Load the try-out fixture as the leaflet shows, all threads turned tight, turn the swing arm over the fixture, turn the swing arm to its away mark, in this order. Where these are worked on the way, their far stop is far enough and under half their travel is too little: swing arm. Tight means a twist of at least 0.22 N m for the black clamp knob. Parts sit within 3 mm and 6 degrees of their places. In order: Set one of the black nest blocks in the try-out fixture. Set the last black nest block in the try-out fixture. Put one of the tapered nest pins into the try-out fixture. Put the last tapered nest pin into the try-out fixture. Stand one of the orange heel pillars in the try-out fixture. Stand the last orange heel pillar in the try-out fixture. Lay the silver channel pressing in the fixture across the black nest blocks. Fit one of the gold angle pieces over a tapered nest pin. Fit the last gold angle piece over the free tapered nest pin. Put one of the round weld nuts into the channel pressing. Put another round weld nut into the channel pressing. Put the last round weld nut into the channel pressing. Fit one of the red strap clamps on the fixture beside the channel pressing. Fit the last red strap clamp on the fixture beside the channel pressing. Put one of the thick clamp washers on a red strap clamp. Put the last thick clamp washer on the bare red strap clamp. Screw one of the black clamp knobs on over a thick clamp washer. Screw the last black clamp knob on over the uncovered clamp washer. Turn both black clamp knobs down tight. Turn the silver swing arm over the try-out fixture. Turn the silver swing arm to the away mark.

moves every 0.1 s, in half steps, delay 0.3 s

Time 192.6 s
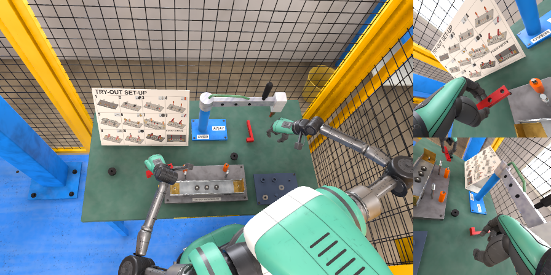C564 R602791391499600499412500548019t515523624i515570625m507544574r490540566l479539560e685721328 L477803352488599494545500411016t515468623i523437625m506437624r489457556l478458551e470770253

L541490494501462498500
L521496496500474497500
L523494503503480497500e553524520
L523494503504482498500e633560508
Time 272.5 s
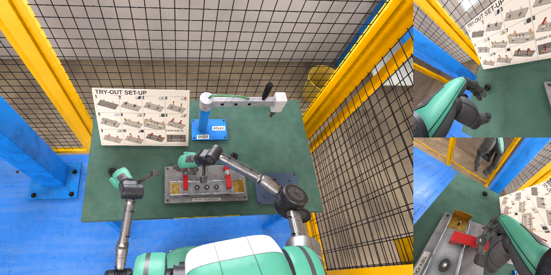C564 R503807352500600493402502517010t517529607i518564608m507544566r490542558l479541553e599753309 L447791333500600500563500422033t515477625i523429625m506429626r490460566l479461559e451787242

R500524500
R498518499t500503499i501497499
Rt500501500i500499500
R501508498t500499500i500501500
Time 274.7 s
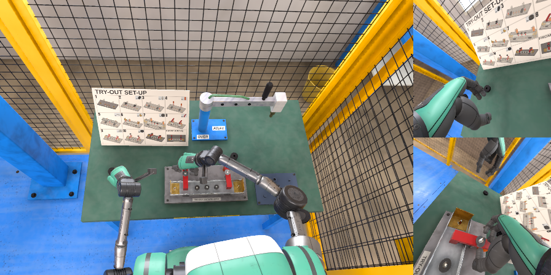C564 R504806352500600494402501517023t517521606i517573608m507544574r490541566l479539559e599753309 L440798339500600500561500421046t515483625i523423625m506423626r490460566l479461559e450786243

R612486483503524500500 L435572561503506503500
R618492482501524498500 L453566545503504503500
R618496482500524497500 L471556526502504501500
R618496482497524497500 L486536511
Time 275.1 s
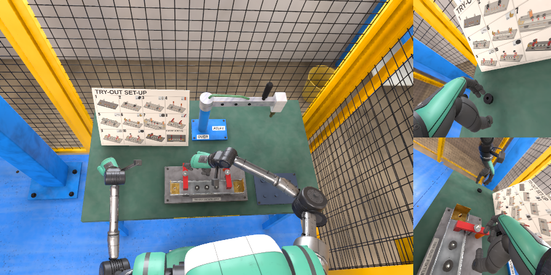C564 R519800351499600497404500529023t517521606i517573608m507544574r490541566l479539559e614750307 L427812352501600498558498419051t515486625i523421625m506420626r490460566l479461559e447785249

R618494485498522499500 L495514503
R619494486498520499500e581460432 L500504500
R621490488500520500500e575452427
R618486488502520501500
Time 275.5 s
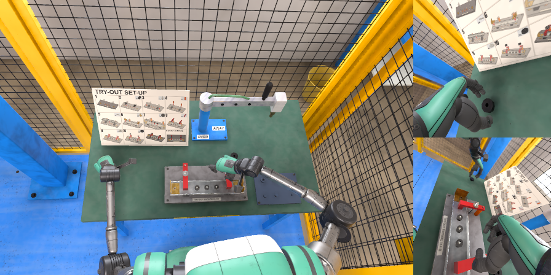C564 R545798347499600497411500546023t517521606i517573608m507544574r490541566l479539559e636747295 L421822357501600499556499417051t515486625i523421625m506420626r490460566l479461559e447783254

R617486489502520501500 L500502500
R618486491500520500500
R618486491500520497500
R617486492500522497500
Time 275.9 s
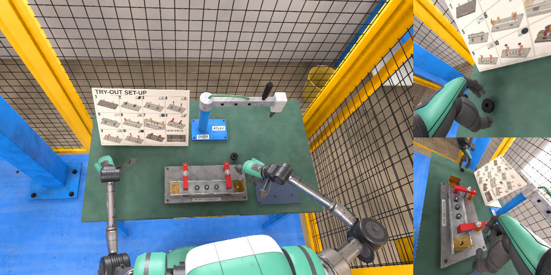C564 R574795345497600499421498561023t517521606i517573608m507544574r490541566l479539559e656735274 L421822357500600499556499417051t515486625i523421625m506420626r490460566l479461559e447784254

R613488494500522497500
R600490494500518497500
R581492496500514497500
R545496498500508497500
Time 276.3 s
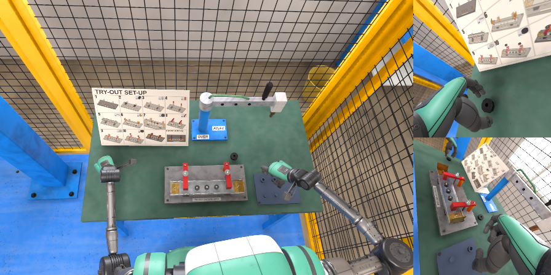C564 R596792343498600500431499572023t517521606i517573608m507544574r490541566l479539559e662727262 L421822357500600499556499417051t515486625i523421625m506420626r490460566l479461559e447784254

hold
hold
hold
hold
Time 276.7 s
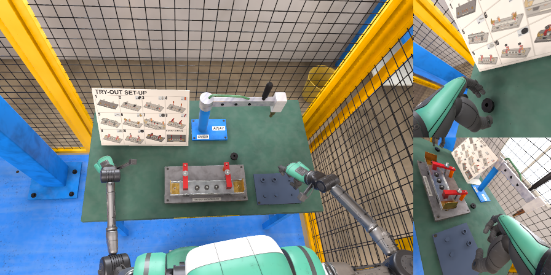C564 R610790343499600500437499578023t517521606i517573608m507544574r490541566l479539559e663720253 L421822357500600499556499417051t515486625i523421625m506420626r490460566l479461559e447784254

hold
L500500500
hold
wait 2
L493520502
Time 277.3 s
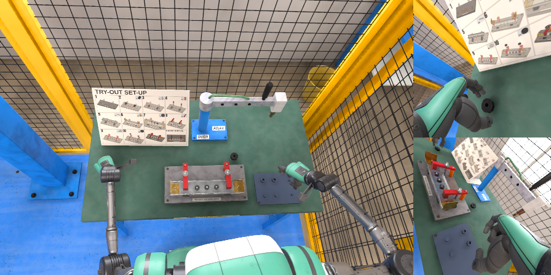C564 R610790343499600500437500578023t517521606i517573608m507544574r490541566l479539559e663720253 L421822357500600499556499417051t515486625i523421625m506420626r490460566l479461559e447784254

L486536504t500496500i500502500m500503500
L490534502t501495499m500503499
L497524500503500500500t501486498i500506499m500507498r500500498l500500498
L500514500t500498500i500501500m500501500r501500500l500500501
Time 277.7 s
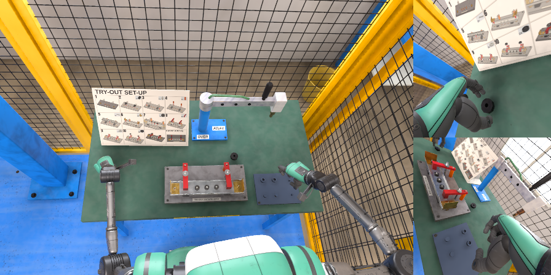C564 R610790343499600500437500578023t517521606i517573608m507544574r490541566l479539559e663720253 L420824357500600499556499417051t515486625i523421625m506420626r490460566l479461559e447783254

L498506499500500500500t500492499i500504500m500505500r500500499l500500499
L500502500t499506501i500499501m500498501r500500501l500500501
Lt500500501i500502500m500502500
Lt500498500i500504500m500504500
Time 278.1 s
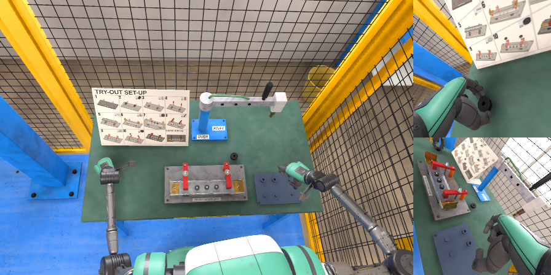C564 R610790343499600500437500578023t517521606i517573608m507544574r490541566l479539559e663720253 L419828357501600500556500417038t515478624i523424625m506425625r490460565l479461559e447784254

Lt500495500
Lt500495500i500504500m500505500
Lt500499500i501500500m500501500
Lt501487497i500505499m500505498r500500499l500500499
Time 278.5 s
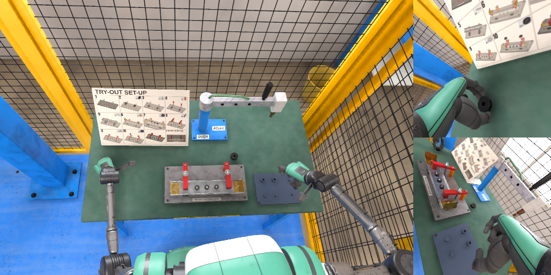C564 R610790343499600500437500578023t517521606i517573608m507544574r490541566l479539559e663720253 L419828357501600500556500417035t515477624i523427625m506428625r490460566l479461560e447784254

Lt502475492i499511497m500511496r500500497l501500497
Lt503468488i498516496m500515494
Lt503470489r500500497l501499497
Lt503470489i498517496m499517494r500500497l501499497
hold
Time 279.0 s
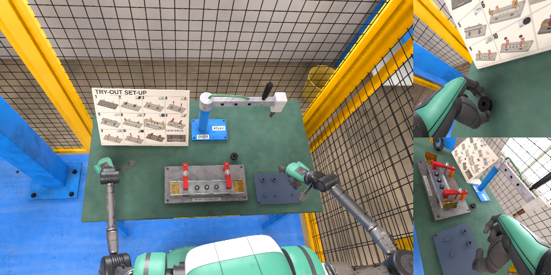C564 R610790343499600500437500578023t517521606i517573608m507544574r490541566l479539559e663720253 L419828357501600500556500417030t515474624i524429625m506429625r490460564l479461558e447784254

Lr500500497l500500498
hold
L501498498t503472490i498515496m500514495r500499497l500500498
L511478499500504500500t502473490l500499498
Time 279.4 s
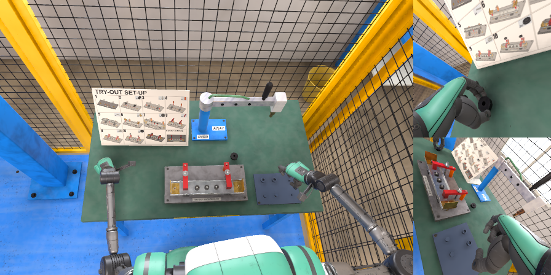C564 R610790343499600500437500578023t517521606i517573608m507544574r490541566l479539559e663720253 L419828357501600500556500417030t515474624i524429625m506430625r490460561l479460555e447784254

L527454499499510502500t502474491i498514496m500513495r500499498
L563444495499522502500l500499499
L597444491499536502500r499499499l500499499
L614450490499546502500
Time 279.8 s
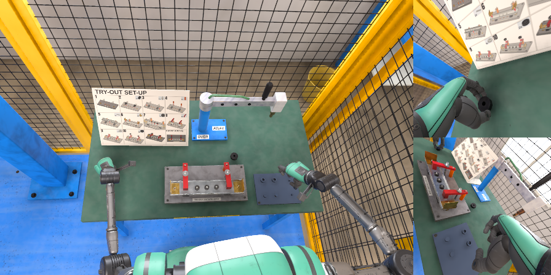C564 R610790343499600500437500578023t517521606i517573608m507544574r490541566l479539559e663720253 L421825357500600500554500416030t515474624i524429625m506430625r490459558l479460552e447784253

L620452489497550500500
L623456489497554500500t502473491r500499499
L623458492498558499500
L624460490500560497500
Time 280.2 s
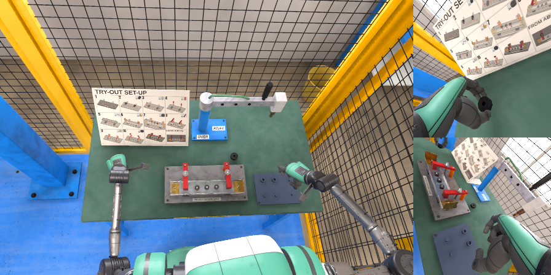C564 R610790343499600500437500578023t517521606i517573608m507544574r490541566l479539559e663720253 L439814356499600500534500406030t515474624i524430625m506430625r490458557l478458551e447784251

L623458489501560496500
L624460487502560494500
L623464489502560494500
L618476491501558496500
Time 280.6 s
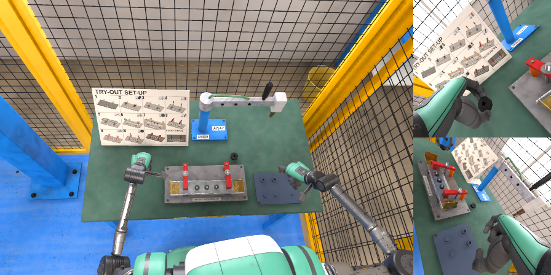C564 R610790343499600500437500578023t517521606i517573608m507544574r490541566l479539559e663720253 L469803354498600500486499401030t515474624i524429625m506430625r490458556l478458551e447783255

L609490493498552499500
L577510498497536500500
L541524500500520500500
R500502500 L517520498500510500500
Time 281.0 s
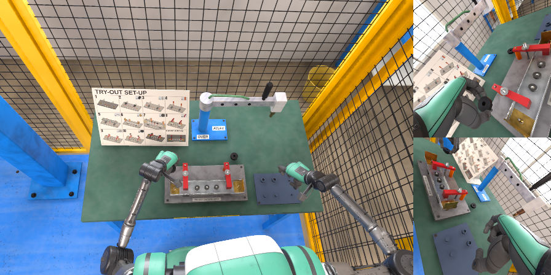C564 R610790343499600500437500578023t517521606i517573608m507544574r490541566l479539559e663720253 L492796352501600501450501413030t515474624i524429625m506430625r490458556l478458551e449782261

L506510499
hold
hold
hold
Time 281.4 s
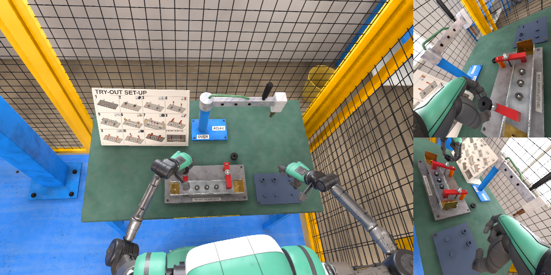C564 R610790343499600500437500578023t517521606i517573608m507544574r490541566l479539559e663720253 L503799352500600500434500425030t515474624i524429625m506430625r490458556l478458551e452782265

L503506500
L503510500498500499500
L503512500
L502510501
L502506501
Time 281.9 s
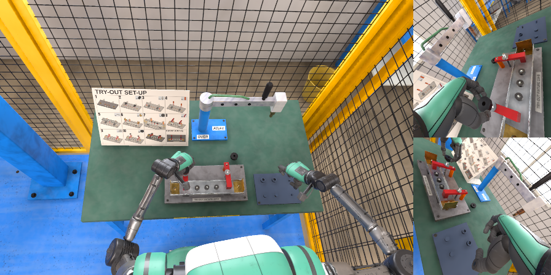C564 R610790343499600500437500578023t517521606i517573608m507544574r490541566l479539559e663720253 L503799352500600500434500424030t515474624i524429625m506430625r490458556l478458551e452782265

L503504500
L502504501
hold
L499502502
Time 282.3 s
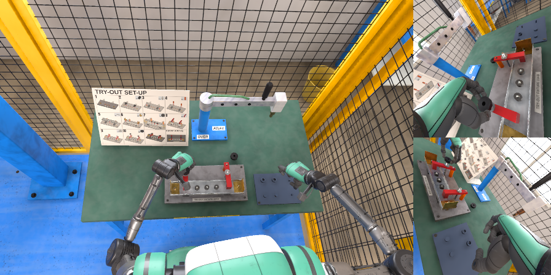C564 R610790343499600500437500578023t517521606i517573608m507544574r490541566l479539559e663720253 L504801352501600499434500425030t515474624i524429625m506430625r490458556l478458551e452782265

L497502500
hold
L498502499
L500502497
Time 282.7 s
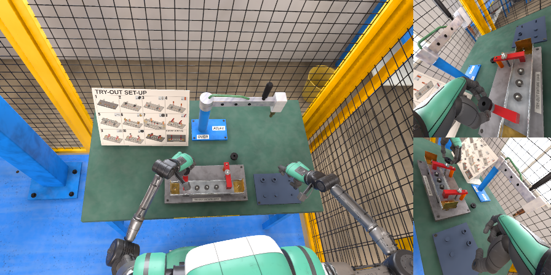C564 R610790343499600500437500578023t517521606i517573608m507544574r490541566l479539559e663720253 L504801352501600499434500425030t515475624i524430625m506430625r490458556l478458551e453782265

L503504497
L503504500
L503502503
L502504501
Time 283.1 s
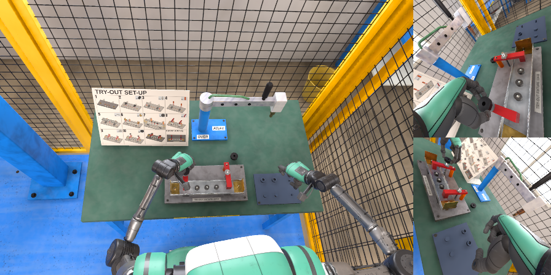C564 R610790343499600500437500578023t517521606i517573608m507544574r490541566l479539559e663720253 L504801352501600499434500425030t515474624i524430625m506430625r490458556l478458551e452782265

L500506500
L499506502
L500506500
L500504500i498515496m500513496r500499500
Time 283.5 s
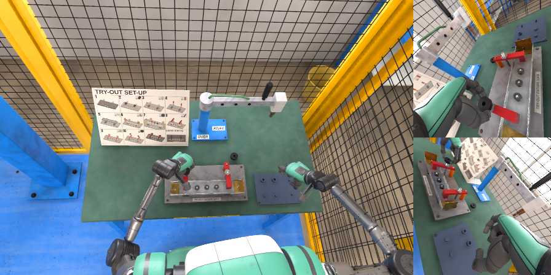C564 R610790343499600500437500578023t517521606i517573608m507544574r490541566l479539559e663720253 L504802352501600499434500424030t515475624i524430625m506430625r490458556l478458551e453782265

hold
hold
L500506500
L500510500
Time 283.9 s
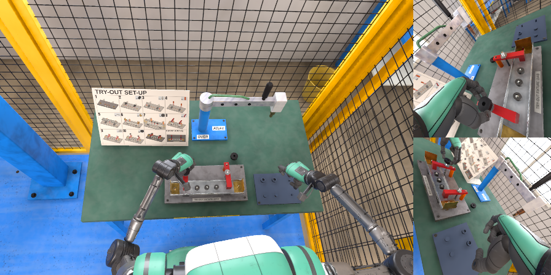C564 R610790343499600500437500578023t517521606i517573608m507544574r490541566l479539559e663720253 L504802352501600499434500424030t515475624i524430625m506430625r490457556l478458551e452783265

L500512500
L500510500500508500500
L500508500500546500500
L499508502500588500500t502474491i498514496m500512496
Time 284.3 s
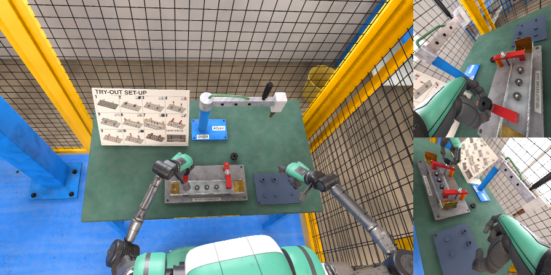C564 R610790343499600500437500578023t517521606i517573608m507544574r490541566l479539559e663720253 L504803352501600499434500424030t515475624i524430625m506430625r490457556l478458551e452783264

L499506502499608502500e499458571
L500506503497612500500
L500506503498614499500
L500504503500614500500t502471490i498515496m500512496
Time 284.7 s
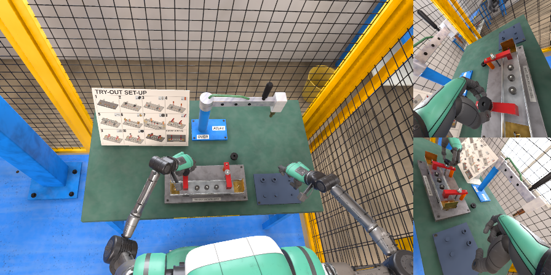C564 R610790343499600500437500578023t517521606i517573608m507544574r490541566l479539559e663720253 L504804352501600500409500460030t516475624i524430625m506430625r490457556l478458551e451777274

L502504501500614500500
L503504500500614500500e541416583
L503504500500614500500e535398577
L502504501499612502500e547400566
